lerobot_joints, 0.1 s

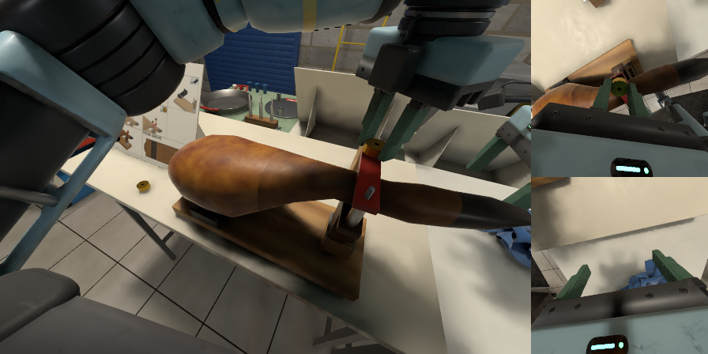R joints 139 52 -88 94 -79 104 -36, 530 -315 140, 0 0 -100, 98 -18 0, 110. L joints 148 -3 -80 70 111 -106 25, 460 -79 235, 0 0 -100, -81 -59 0, 29. Torso joints 323. Base. Head 14 45. Camera 220 20 376, 69 17 -70, 25 -97 0
{"right_j1.pos": 138.7, "right_j2.pos": 52.4, "right_j3.pos": -88.0, "right_j4.pos": 94.3, "right_j5.pos": -78.8, "right_j6.pos": 104.1, "right_j7.pos": -36.2, "right_grip.pos": 100, "left_j1.pos": 147.7, "left_j2.pos": -3.5, "left_j3.pos": -80.1, "left_j4.pos": 69.9, "left_j5.pos": 111.4, "left_j6.pos": -105.6, "left_j7.pos": 24.7, "left_grip.pos": 26, "t1.pos": 322.8, "forward.pos": 0.0, "left.pos": 0.0, "turn_left.pos": 0.0, "pan.pos": 14.2, "tilt.pos": 44.6}

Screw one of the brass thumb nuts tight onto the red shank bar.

{"right_j1.pos": 138.6, "right_j2.pos": 52.4, "right_j3.pos": -88.0, "right_j4.pos": 94.3, "right_j5.pos": -78.8, "right_j6.pos": 104.1, "right_j7.pos": -36.2, "right_grip.pos": 100, "left_j1.pos": 145.8, "left_j2.pos": -3.8, "left_j3.pos": -77.7, "left_j4.pos": 69.8, "left_j5.pos": 109.3, "left_j6.pos": -107.3, "left_j7.pos": -1.7, "left_grip.pos": 19, "t1.pos": 323.4, "forward.pos": -0.2, "left.pos": -0.1, "turn_left.pos": 0.0, "pan.pos": 14.2, "tilt.pos": 44.6}
